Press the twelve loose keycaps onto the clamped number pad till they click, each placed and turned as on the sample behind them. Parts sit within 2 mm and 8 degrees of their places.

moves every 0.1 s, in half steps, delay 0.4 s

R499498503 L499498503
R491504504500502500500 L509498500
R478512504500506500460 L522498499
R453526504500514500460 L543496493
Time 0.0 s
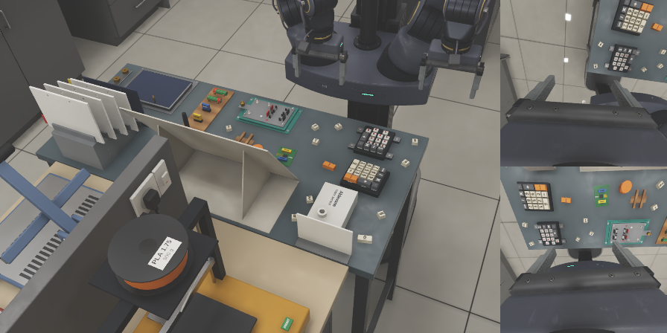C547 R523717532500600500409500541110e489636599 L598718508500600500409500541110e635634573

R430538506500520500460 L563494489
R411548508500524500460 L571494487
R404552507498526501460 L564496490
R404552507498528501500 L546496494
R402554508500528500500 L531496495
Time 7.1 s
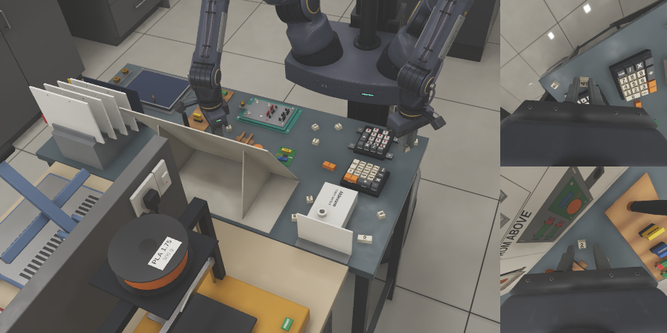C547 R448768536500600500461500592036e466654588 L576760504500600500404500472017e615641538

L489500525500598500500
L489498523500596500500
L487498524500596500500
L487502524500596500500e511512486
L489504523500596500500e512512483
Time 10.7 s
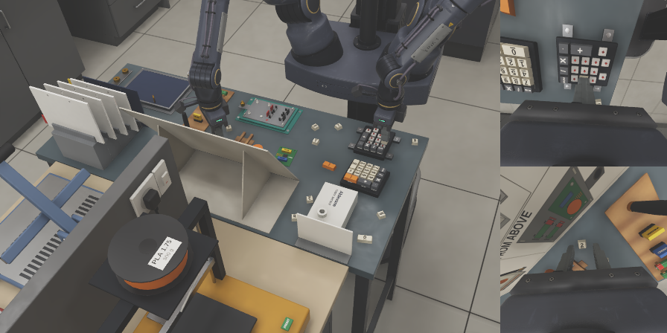C547 R448768536500600500461500592036e466654588 L567766520500600499546501589000e617648528

hold
L501516502
L499502498503500501536
L495480485503498501500
L488458464501496502500
L478462433500494504500
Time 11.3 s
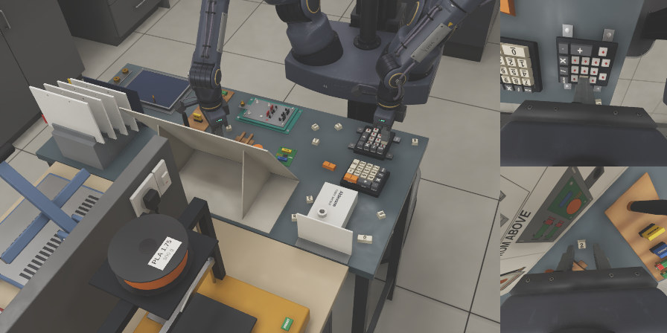C547 R448768536500600500461500592036e466654588 L567766520500600499546501589000e617648528

L469480404502492508500
L467496390503490507500
L465498386503488507500
L463498387502488508500
L465498391501490506500e480556447
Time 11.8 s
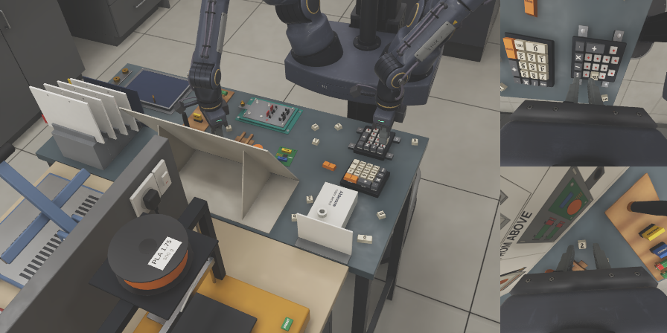C547 R447768536500600500461500592036e466654588 L563760508498600501543500590031e619650527

L464500389501490506500
L464500389502488508500
L463498387502488508500
L463498387499490507500
L463502391499490507500
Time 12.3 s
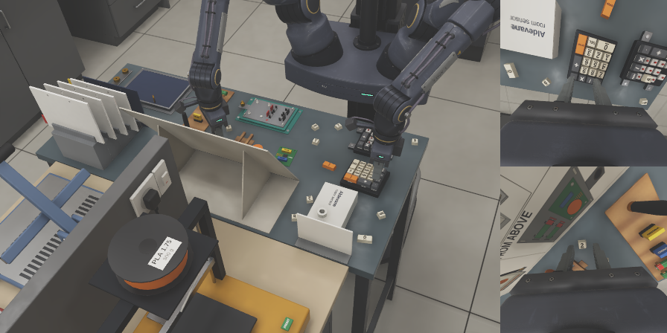C547 R448768536500600500461500592036e466654588 L554760478492600504534499594036e614664513

L467510399499490507500
L479526435500494504500
L491534471499496503500
L498528492
L502518499
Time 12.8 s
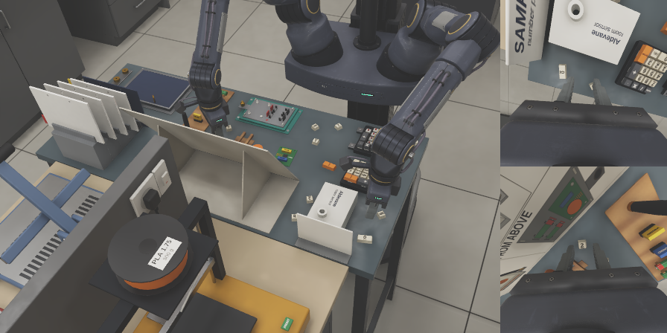C547 R448768536500600500461500592036e466653588 L544760448485599505524499597036e600684502

L501508502
hold
hold
hold
L501510502500500500491
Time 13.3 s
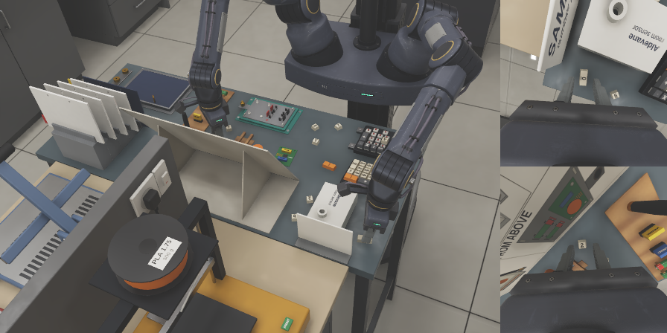C547 R448768536500600500461500592036e466653589 L542767441483598504522500598036e597690500

L501522502
L498526501
L496522502
L499512503
hold
hold
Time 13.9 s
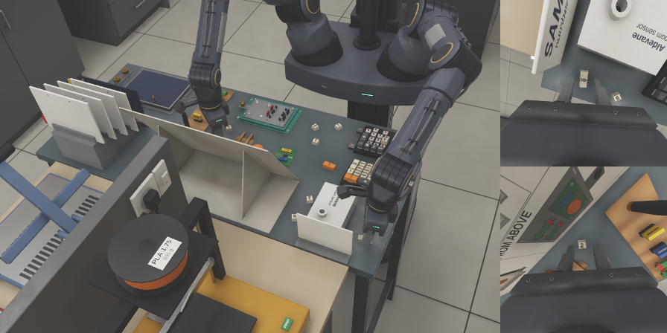C547 R448768536500600500461500592036e466653588 L542771441483598504522500598027e597692500

L501498502500500500485
hold
hold
hold
hold
hold
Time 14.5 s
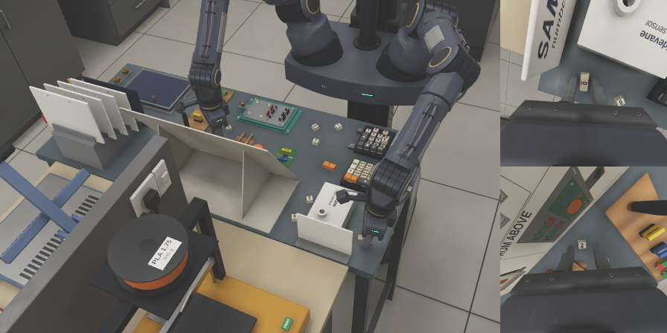C547 R448768536500600500461500592036e466653588 L541773441483598504522500598027e596693499

hold
L502500504500500500493
L502500504500500500504
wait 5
L503488501
L507472501
L509448500
L513432505498494501500
L519442531500470500500
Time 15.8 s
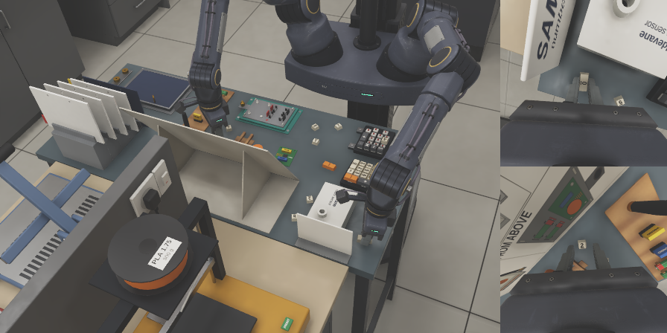C547 R447768536500600500461500592036e466654588 L541773441483598504522500598017e597693499

L526462561500444500500e555418529
L529480581500428500500
L529490592500416500500
L529498601502408499500
L530500603502406499500
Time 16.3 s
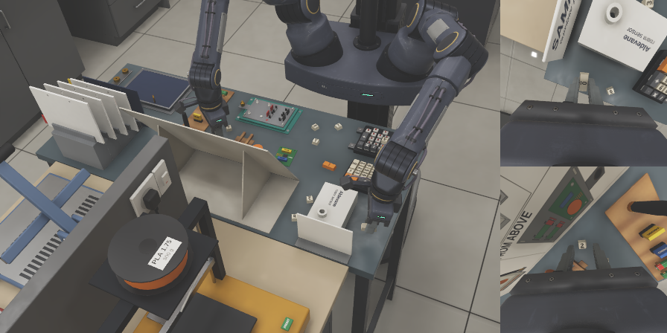C547 R447768536500600500461500592036e466654588 L545760445483598501506500600017e605678504

L531500605503404501500
L531500605503406501500
L532500602502408499500
L531500600502406499500
L529500601500406500500
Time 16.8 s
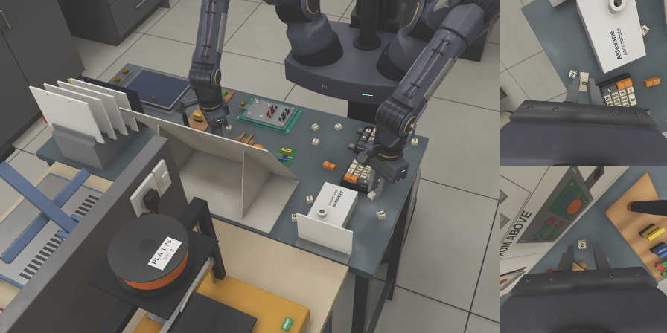C547 R447768536500600500461500592036e466654588 L552759470487598487432501573017e608653522

L530500603500404500500
L529498601502404499500
L531498600502406499500
L531500600500406500500e484480547
L529502597500408500500
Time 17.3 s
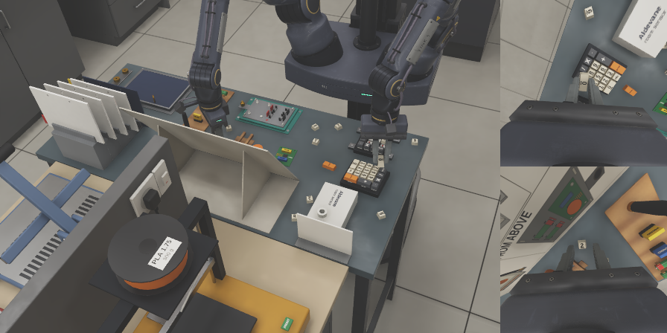C547 R447768536500600500461500592036e466654588 L560759497501598482400500495017e599640541

L523512579500426500500
L517526556500448500500
L511530533502470499500
L503522512503488501500
L503512503
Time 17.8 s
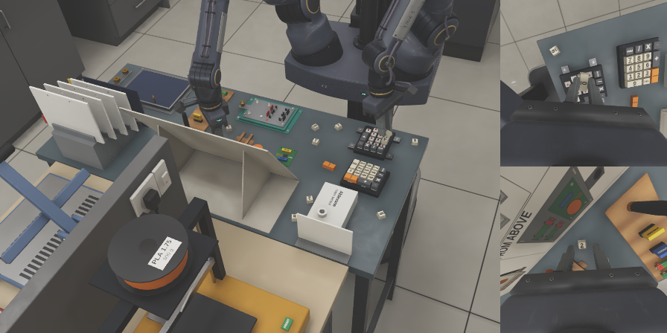C547 R447768536500600500461500592036e466654588 L567759521513598488432500427017e595635552

R503498501 L503504501
hold
hold
L500504500498498501500
L502508499
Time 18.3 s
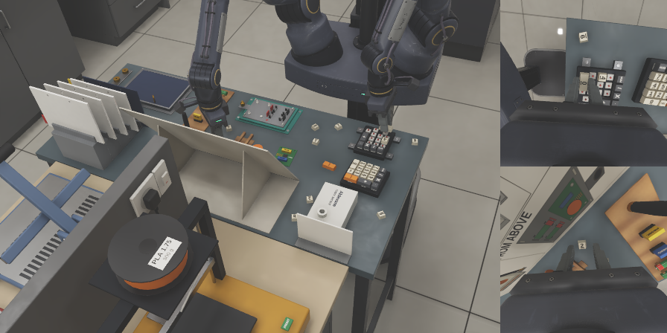C547 R447768536500600500461500592036e466654588 L570765529515599493454501411017e589636552

L503510501500498500500
L503510501500498500510
L501506502500500500506
hold
hold
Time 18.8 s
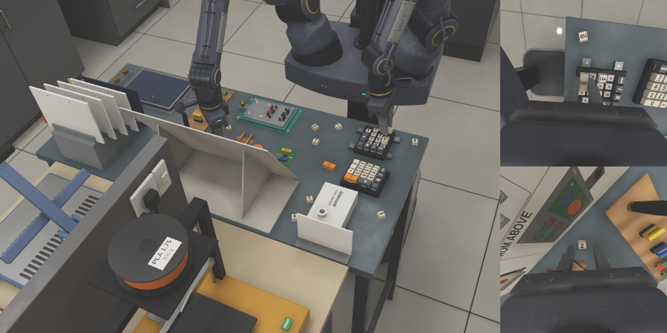C547 R447768536500600500461500592036e466654588 L569766529515599492455500411017e587637552

L503496501
L503488501
L501480502501500502500
L500484500504500509500
L500496500508500516500
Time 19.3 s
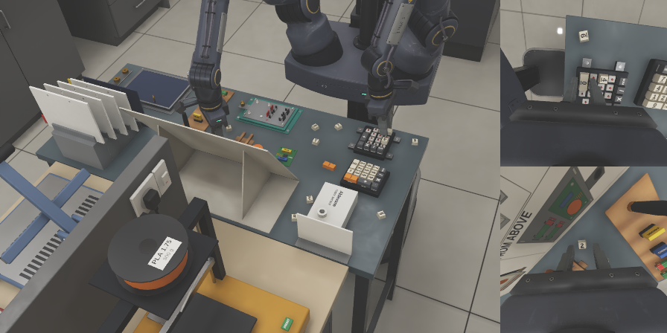C547 R447768536500600500461500592036e466654588 L569767529515598492455500411023e586637551

L503502501509500520500
L501500502509500520500
L501500502506500513500
hold
hold
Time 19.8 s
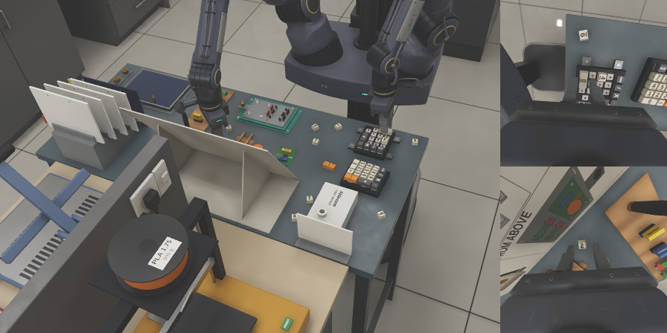C547 R447768536500600500461500592036e466654588 L569765529506600497455500411023e596636549

L501498502500500500477
hold
hold
hold
hold
hold
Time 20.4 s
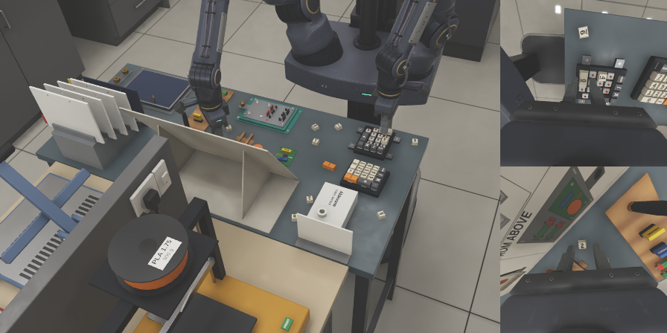C547 R447768536500600500461500592036e466654588 L569765529500600500454500411023e600636548

L503502501
L503510501
L502520504
L502524504
L501528502
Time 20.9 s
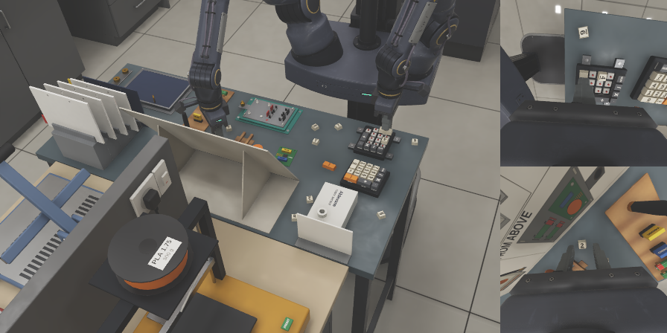C547 R448768536500600500461500592036e466654588 L569765529500600500455500411000e599636548

L501530502
hold
hold
hold
L501518502
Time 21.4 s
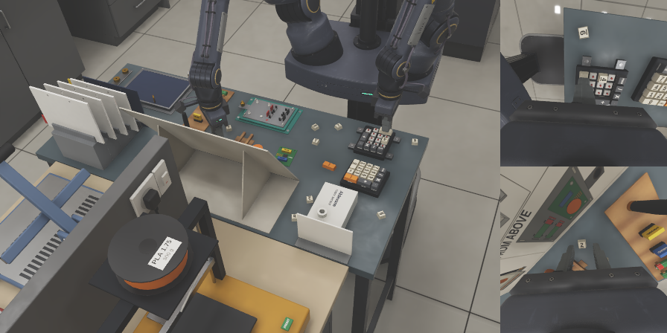C547 R448768536500600500461500592036e466654588 L569766529500600499455499411000e597637546

L498502501502500499536
L481478491
L457458478501504502500
L427462461499508503500
L402482444498510501500
L389498437500510500500
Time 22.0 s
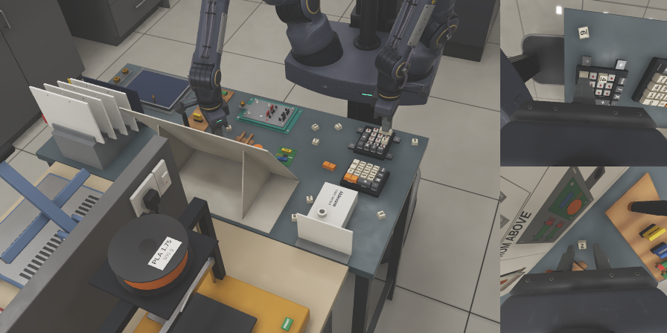C547 R447768536500600500461500592036e466654588 L567765528501600500454501411006e598637547

L387500437500510500500e433540454
L390502438500510500500
L402510444499510503500
L432526463499506503500
L467536482498504501500
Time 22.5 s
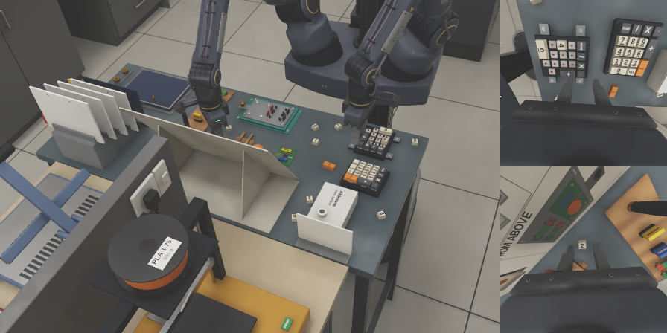C547 R447768536500600500461500592036e466654588 L545760515501600500448501415036e589640543

L490532493
L501520497
L504510500
hold
hold
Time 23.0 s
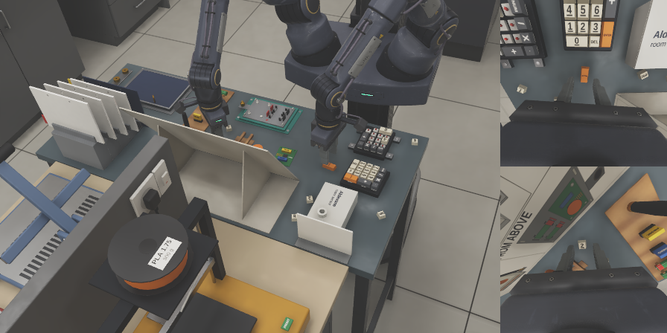C547 R447768536500600500461500592036e466654588 L526767505501600500442500418036e573652533

hold
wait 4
L504510500500500500491
L504522500
L504526500
L503522501
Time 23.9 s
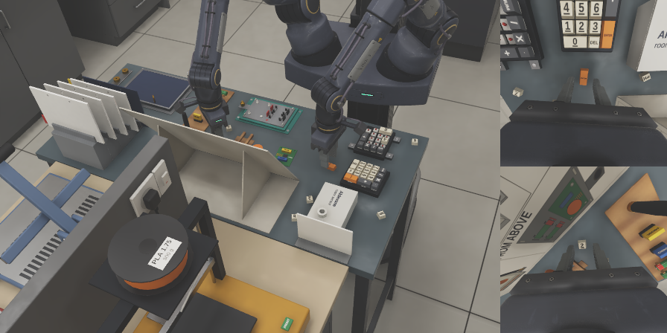C547 R447768536500600500461500592036e466654588 L526768505500600500443500418036e573653533

L501512502
hold
hold
L502498499501500502485
hold
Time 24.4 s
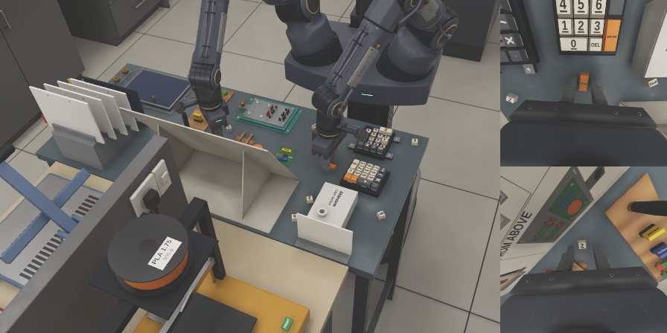C547 R447768536500600500461500592036e466654588 L527774504500600500443500418027e571655531

L503498501500500500500
hold
hold
hold
hold
